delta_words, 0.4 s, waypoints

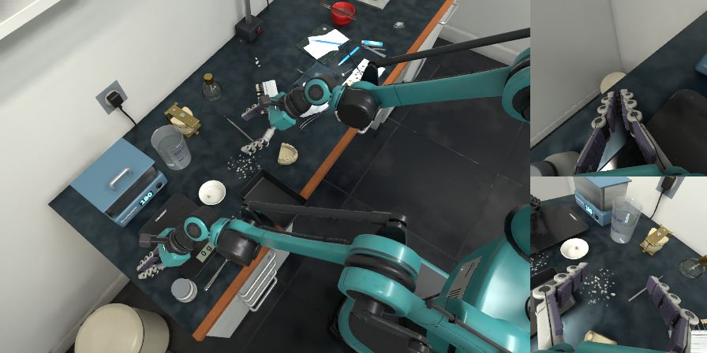R -87 762 534, -76 65 -2, -3 0 100, 102. L -354 864 171, -71 64 -28, -36 0 93, 9. Camera 887, -4 89 46, 100 4 0

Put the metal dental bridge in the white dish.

R right 0 L right 7 up 29 away 8 cw 5 close 1
